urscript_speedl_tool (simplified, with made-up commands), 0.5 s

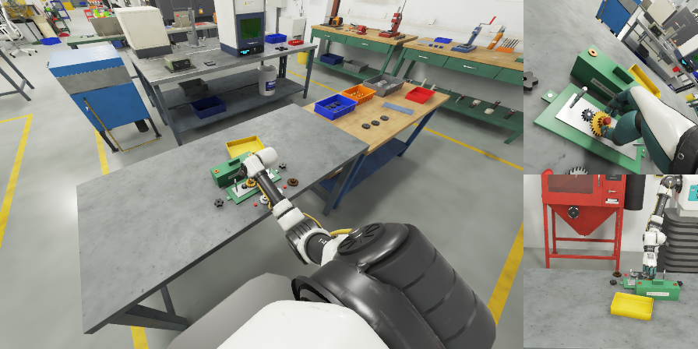R -57 646 569, 0 100 0, -59 0 81, 25, tips 15 27 124, 23 67 125, 6 66 125, -10 40 62, -22 40 56. Base. Head -36 47. Camera 708, 0 74 68, 100 0 0

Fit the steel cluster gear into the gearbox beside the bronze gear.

speedl(in_tool([-0.001, -0.003, -0.029, 0.00, 0.00, 0.00]), a=5)
rq_move(156)
set_thumb([-0.001, -0.011, 0.000])
set_index([0.000, 0.015, 0.001])
set_middle([0.001, 0.014, 0.000])
set_ring([0.000, 0.000, 0.007])
set_little([0.001, -0.001, 0.003])
set_base([0.000, 0.000, 0.000])
set_head([0.00, 0.00])
